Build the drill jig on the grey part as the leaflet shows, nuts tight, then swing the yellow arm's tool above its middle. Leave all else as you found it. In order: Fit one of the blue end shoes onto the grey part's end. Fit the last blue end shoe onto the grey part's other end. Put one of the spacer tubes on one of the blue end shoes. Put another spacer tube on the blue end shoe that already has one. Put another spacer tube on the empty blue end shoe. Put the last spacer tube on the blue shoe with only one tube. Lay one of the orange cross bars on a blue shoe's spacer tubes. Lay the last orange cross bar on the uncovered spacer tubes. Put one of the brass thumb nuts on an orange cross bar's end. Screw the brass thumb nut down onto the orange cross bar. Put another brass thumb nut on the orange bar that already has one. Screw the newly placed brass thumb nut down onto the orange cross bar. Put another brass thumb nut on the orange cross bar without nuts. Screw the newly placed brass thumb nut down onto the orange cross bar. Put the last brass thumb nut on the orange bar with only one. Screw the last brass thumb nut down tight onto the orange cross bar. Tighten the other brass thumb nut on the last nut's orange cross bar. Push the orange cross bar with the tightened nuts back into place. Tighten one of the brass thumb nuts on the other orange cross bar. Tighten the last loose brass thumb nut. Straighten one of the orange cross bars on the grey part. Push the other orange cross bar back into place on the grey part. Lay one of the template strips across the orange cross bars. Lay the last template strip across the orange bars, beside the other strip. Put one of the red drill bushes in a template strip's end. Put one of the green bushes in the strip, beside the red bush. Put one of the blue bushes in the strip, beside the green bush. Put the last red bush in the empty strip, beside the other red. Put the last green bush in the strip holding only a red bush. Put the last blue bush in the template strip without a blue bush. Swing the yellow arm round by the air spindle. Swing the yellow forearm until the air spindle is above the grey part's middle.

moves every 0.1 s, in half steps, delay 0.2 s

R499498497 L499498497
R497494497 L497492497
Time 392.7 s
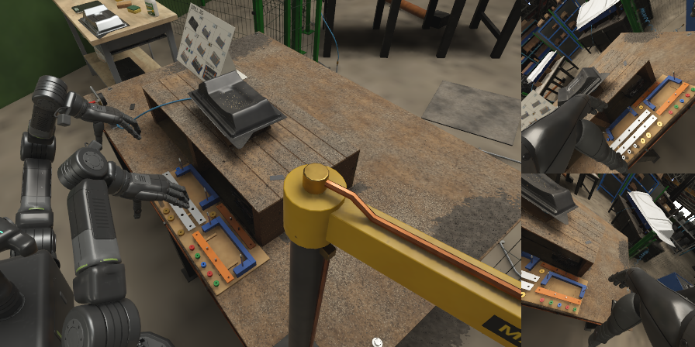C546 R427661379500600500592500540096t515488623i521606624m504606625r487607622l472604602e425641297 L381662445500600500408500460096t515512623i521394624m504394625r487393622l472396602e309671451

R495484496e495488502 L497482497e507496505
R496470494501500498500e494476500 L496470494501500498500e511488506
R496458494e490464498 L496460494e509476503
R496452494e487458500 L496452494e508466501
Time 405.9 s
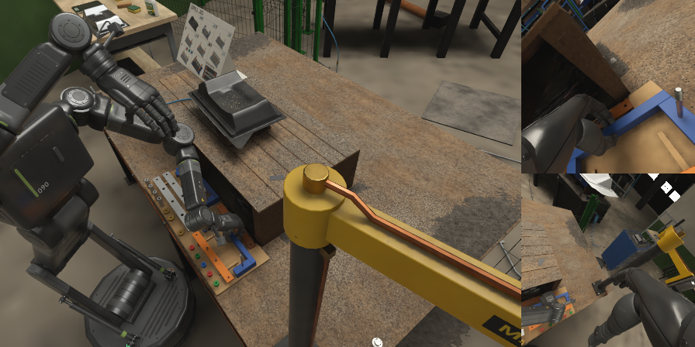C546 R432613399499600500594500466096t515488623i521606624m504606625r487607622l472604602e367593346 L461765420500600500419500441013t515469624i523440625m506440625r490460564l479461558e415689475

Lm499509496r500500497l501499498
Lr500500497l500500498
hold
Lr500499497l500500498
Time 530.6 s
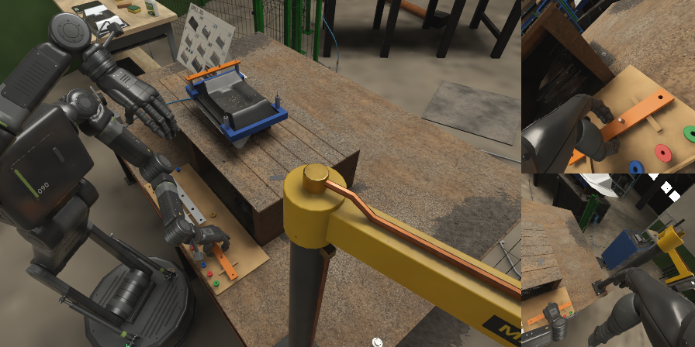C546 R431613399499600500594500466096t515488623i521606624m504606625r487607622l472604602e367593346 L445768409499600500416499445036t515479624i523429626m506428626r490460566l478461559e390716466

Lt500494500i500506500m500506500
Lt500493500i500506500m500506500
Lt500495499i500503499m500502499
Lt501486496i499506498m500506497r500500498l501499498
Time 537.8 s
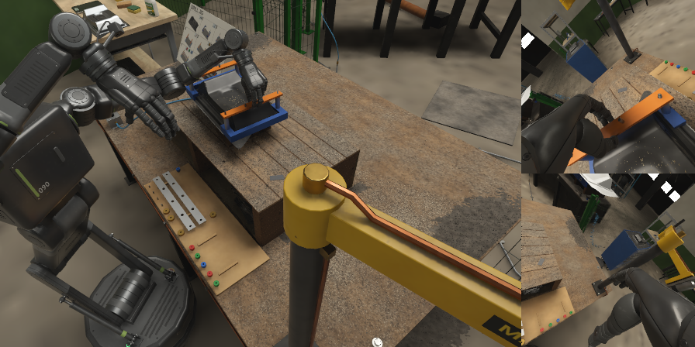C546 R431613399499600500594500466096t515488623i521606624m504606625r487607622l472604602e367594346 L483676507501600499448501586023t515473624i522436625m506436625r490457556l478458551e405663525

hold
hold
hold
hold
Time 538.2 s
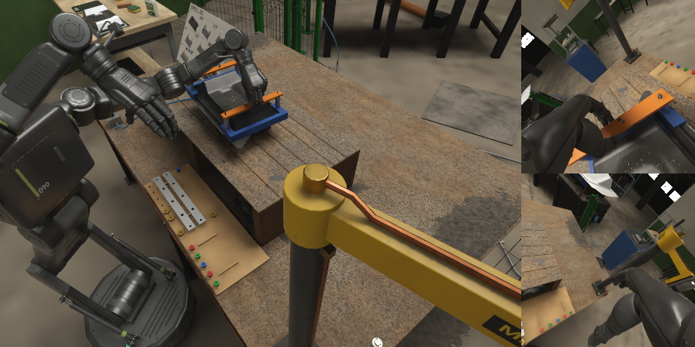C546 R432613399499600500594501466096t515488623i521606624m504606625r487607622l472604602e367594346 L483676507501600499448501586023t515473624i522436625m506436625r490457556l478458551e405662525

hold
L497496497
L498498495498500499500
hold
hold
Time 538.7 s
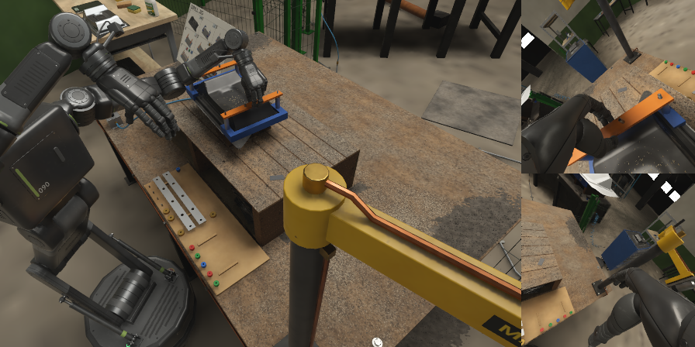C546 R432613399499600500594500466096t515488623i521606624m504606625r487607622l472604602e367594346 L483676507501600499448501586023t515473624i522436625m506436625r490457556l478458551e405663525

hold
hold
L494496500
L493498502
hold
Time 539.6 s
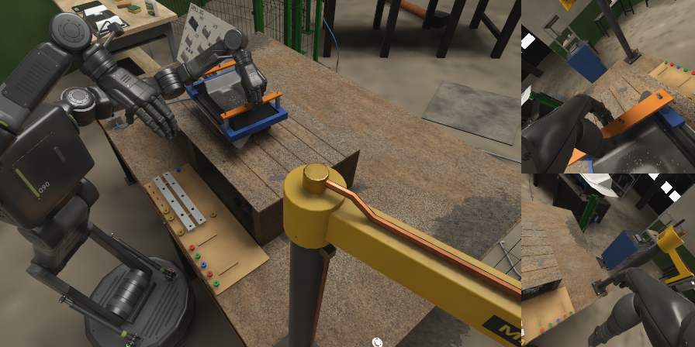C546 R432613399499600500594500466096t515488623i521606624m504606625r487607622l472604602e367594345 L482676507501600499448502586023t515473624i522436625m506436625r490457556l478458551e404663525

L500496496
L498496495
L495496496
hold
L496498499
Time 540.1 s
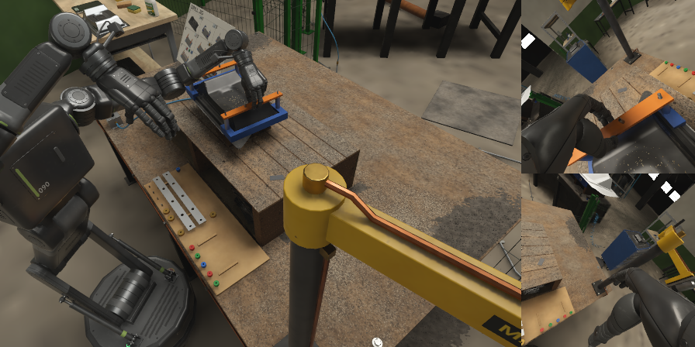C546 R432613399499600500594500466096t515488623i521606624m504606625r487607622l472604602e367594346 L483676507501600499448502586023t515473624i522436625m506436625r490457556l478458551e405663525

L496500499
L496504499
hold
hold
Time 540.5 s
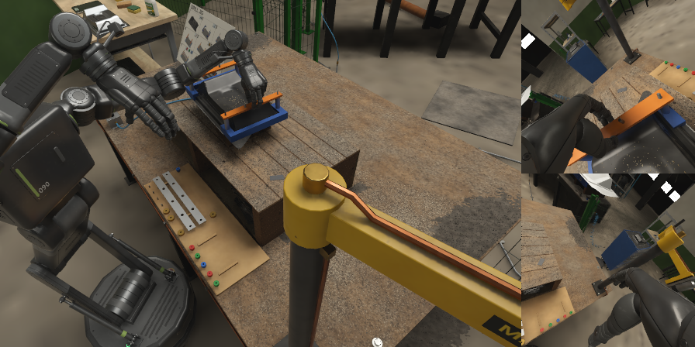C546 R432613399499600500594500466096t515488623i521606624m504606625r487607622l472604602e367594345 L483677507501600499448502586023t515473624i522436625m506436625r490457556l478458551e404663525

L496498499t502480495i500510497m500508497
Lt501492498i500504499m500504499
Lt500501500i499500500m500499500
Li499499500
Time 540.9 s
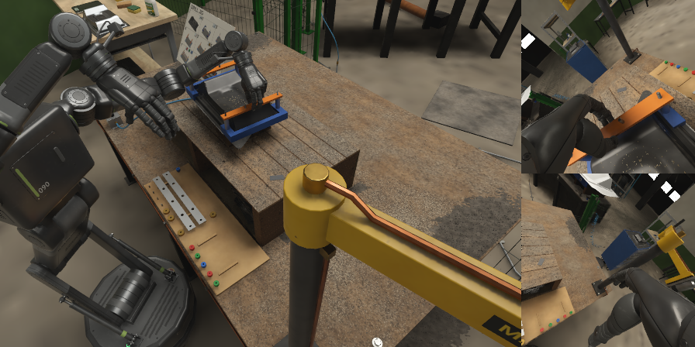C546 R432613399499600500594500466096t515488623i521606624m504606625r487607622l472604602e367594346 L483677507501600499448502586023t515474624i523436626m507435625r490457556l478458551e404663525

Lt500501500i500498500m500498500
Lt500502500i500498500m500498500
Lt500504500i500495500m500495500
Lt500507500i500492500m500492500r500500503l500500503
Lt501505500i501493500r500502506l501502505
Lr500501504l500501503
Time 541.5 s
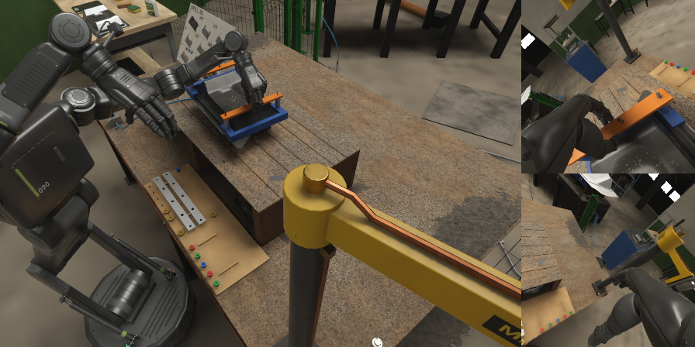C546 R432613399499600500594500466096t515488623i521606624m504606625r487607622l472604602e367594346 L483677507501600499448502586033t514478624i522430626m506430625r490457556l478458551e404663525

Lr500502505l501502505
Lr500501504
Lr500502503
Lt500499500r500500502l500500501
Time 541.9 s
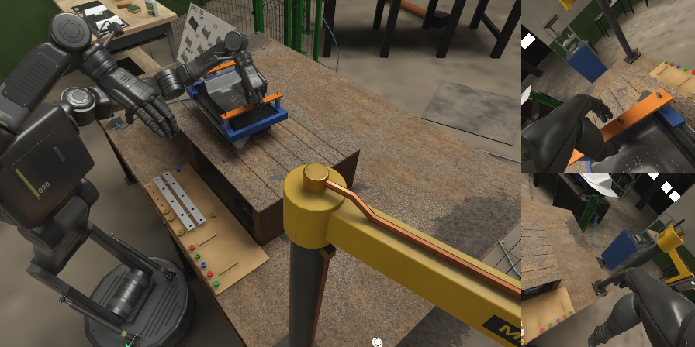C546 R432613399499600500594500466096t515488623i521606624m504606625r487607622l472604602e367594346 L483677507501600499448502586042t515482624i523425626m506425625r490459563l478461557e404663525

Ll500500501
L497494497
L497490497
L497474497
L496458499
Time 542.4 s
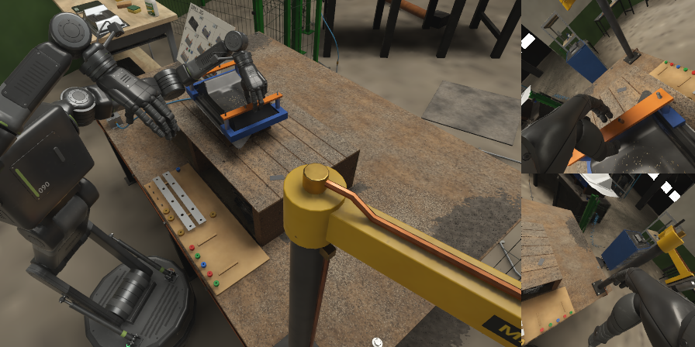C546 R432613399499600500594500466096t515488623i521606624m504606625r487607622l472604602e367594346 L483677506501600499448502586041t515481624i523425626m506425625r490460566l478461560e404663525

L496444499
L496440499
L496454499
hold
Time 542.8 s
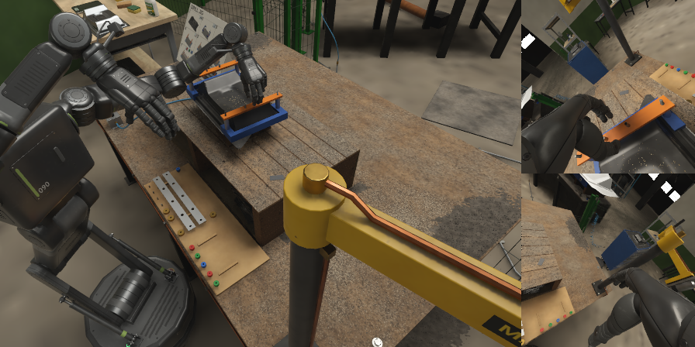C546 R432613399499600500594500466096t515488623i521606624m504606625r487607622l472604602e367594346 L483667506501600498448502586041t515481624i523425626m506425625r490460566l478461560e407658523

hold
hold
Lt500501500
Lt499506501i499493501m499508496
Lt500516501i497482501m498522482
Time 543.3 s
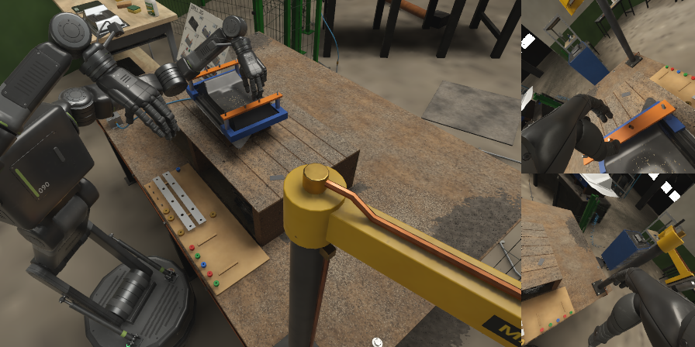C546 R432613399499600500594500466096t515488623i521606624m504606625r487607622l472604602e367594346 L483665507501600499448502586041t515481624i523425626m506425625r490460566l478461560e408657522

Lt500525500i495475499m499530462
Lt500524498i494479497m501519462
Li495488497m501508474
Lm501501487
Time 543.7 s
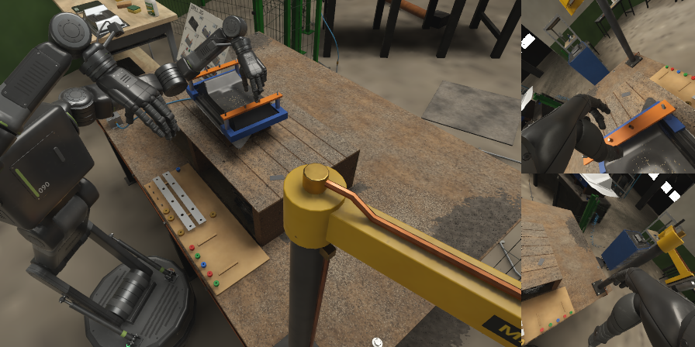C546 R431613399499600500594500466096t515488623i521606624m504606625r487607622l472604602e367594346 L483665507501600499448502586060t515503625i519402626m505454595r490460566l478461560e408657522

Lm500500493
hold
L489494494500502500500t500492501i499504501
L471486485500508500500t500486501i499509501
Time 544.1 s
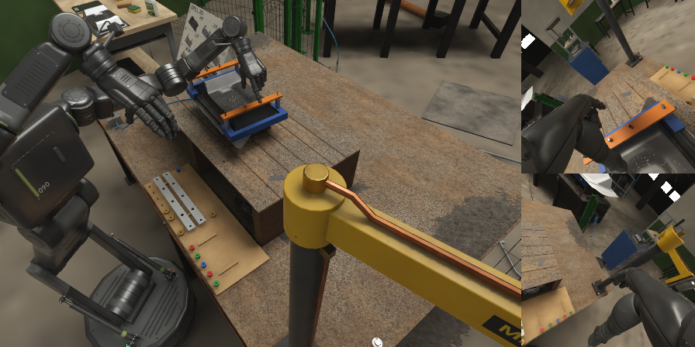C546 R432613399499600500594500466096t515488623i521606624m504606625r487607622l472604602e367594346 L483665507501600499448502586072t515512623i515394624m506456575r490460566l478461560e408657522

L447484472500514500500t500485501i500511501e478508526
L421500460500522500500t500488500i500513500e452514548
L404518449500526500500t500487500i500513500e436522557
L397532444499526502500t500486500i500513500e426516560
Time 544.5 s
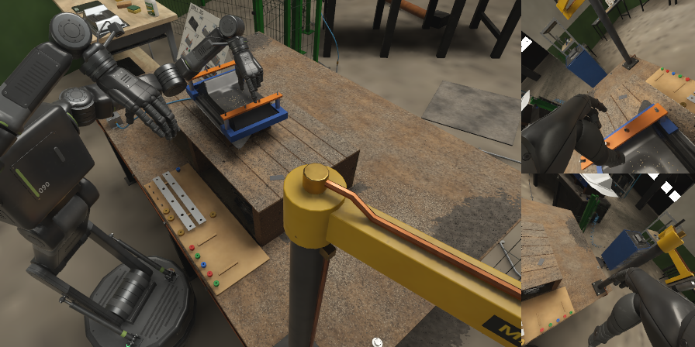C546 R432613399499600500594501466096t515488623i521606624m504606625r487607622l472604602e367593346 L476663503501600499454502589051t515497624i515406625m506456574r490460566l478461560e403659528

L400536441499524502500t500488500i500513500e427510554
L403540438499522502500t500499500i500503500e431502547
L411544435499518502500t501493499i501508499m500500498r500500499l501500498e442510534
L419550436t501500500i500503500m501500500r500500501l501500500e452530520
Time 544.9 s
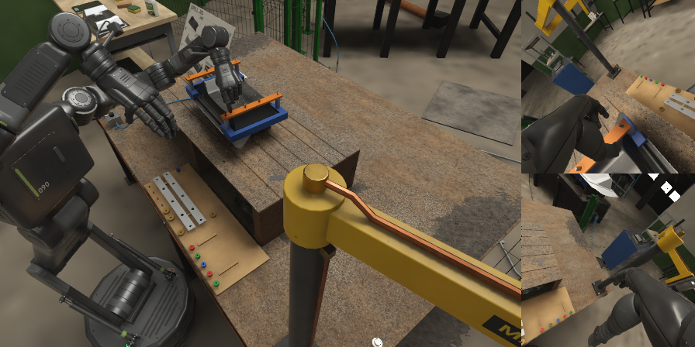C546 R431613399499600500594500466096t515488623i521606624m504606625r487607622l472604602e367594346 L456670492501600500470501596028t515482624i515422625m506456574r490460566l478461560e389661539

L427560439t500501500i500501500r500500501e459552508
L433574450499498502500t500492499i500508499m500500499r500500499l500500499e458574499
L437586462500496500500t499500500i500499500m499500500r500501500l500499500
L437592470500496500500t500492499i501507499m500500499r500500499l500500499
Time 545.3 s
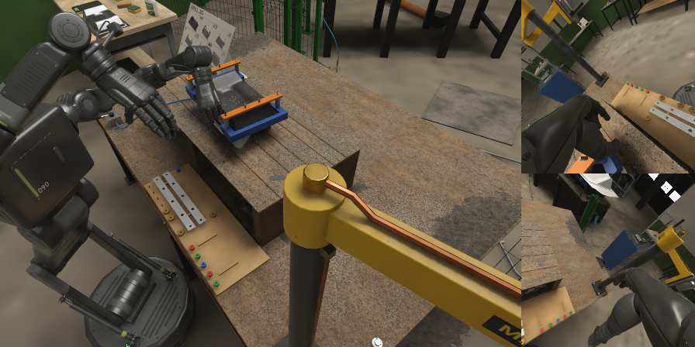C546 R431613399499600500594500466096t515488623i521606624m504606625r487607622l472604602e367593346 L440681480500600500476500597026t515481624i515425625m507456574r490460566l479461560e380670541

L436592476500496500500t500503501i500498501m500500501r500500501l500500501
L436594478500494500500
L436592478502492501500
L434590476502490501500t500502500
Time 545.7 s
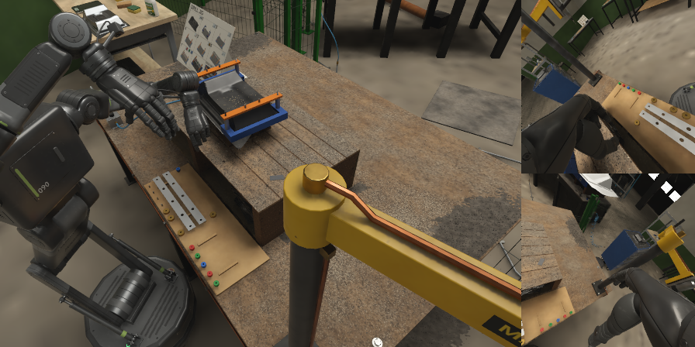C546 R431613399499600500594500466096t515488623i521606624m504606625r487607622l472604602e367594346 L428701474500600499473501596020t515477624i516429625m506456573r490460566l479461559e366689538

L433592475502488501500
L433592475500484500500
L433588475500482500500
L431588472500478500500
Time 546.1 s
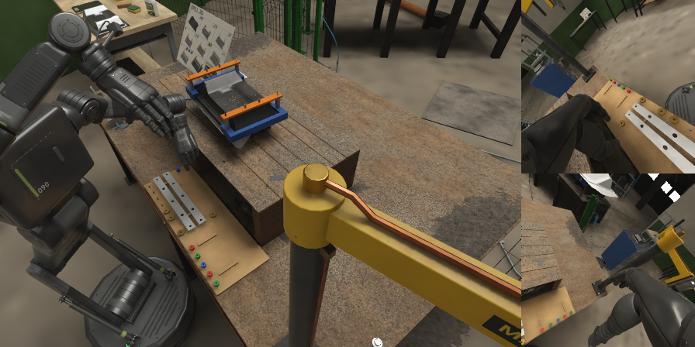C546 R431613399499600500594500466096t515488623i521606624m504606625r487607622l472604602e367594346 L415720470500600500465500594023t515480625i515427625m506456574r490460566l479461560e347700533

L430588470500476500500
L431590468500474500500
L433590469500472500500e377516429
L437590470502472501500e383508420
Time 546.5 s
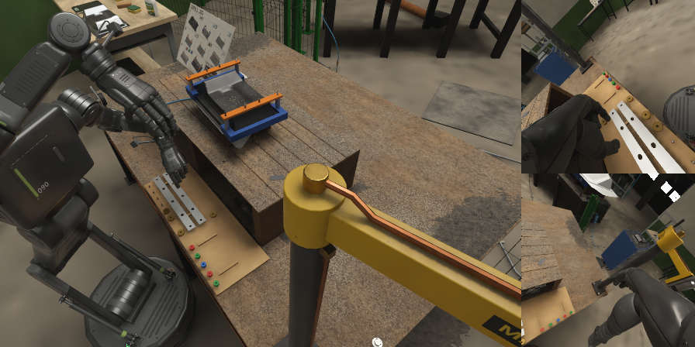C546 R431613399500600500594500466096t515488623i521606624m504606625r487607622l472604602e367594346 L401738465500600500451500587023t515480625i515427625m506456574r490460566l479461560e323705524

L444586473502474501500e397500421
L460574481501482498500e429494439
L477554487501490498500e460498464
L491528495
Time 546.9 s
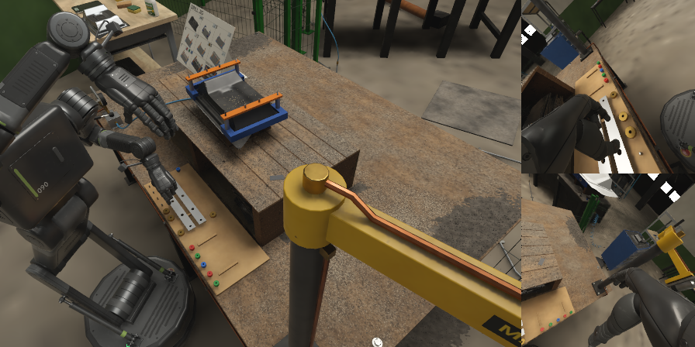C546 R431612399500600500594500466096t515488623i521606624m504606625r487607622l472604602e367593346 L388757459499600500435500576023t515480625i515427625m506456574r490460566l479461560e303706509

L499508497
hold
hold
hold
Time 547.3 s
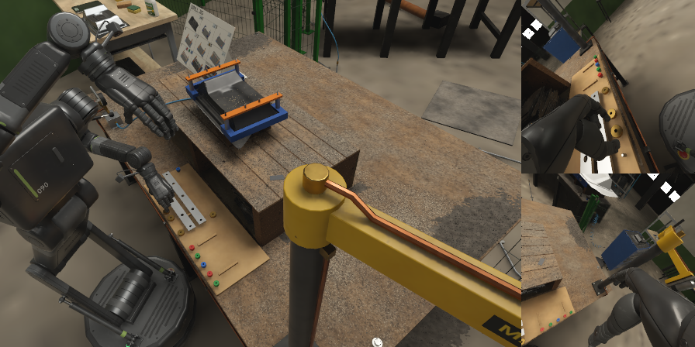C546 R431612399500600500594500466096t515488623i521606624m504606625r487607622l472604602e367594346 L386762459500600500433500574023t515480625i515427625m506456574r490460566l479461560e301706507

hold
hold
L505500498
hold
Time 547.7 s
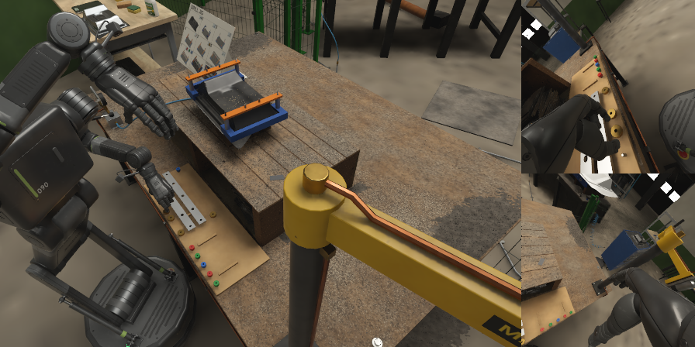C546 R431612399500600500594500466096t515488623i521606624m504606625r487607622l472604602e367594346 L386762458500600500433500574023t515480625i515427625m506456574r490460566l479461560e301706507

hold
hold
L503508497
L506520496
L504526495
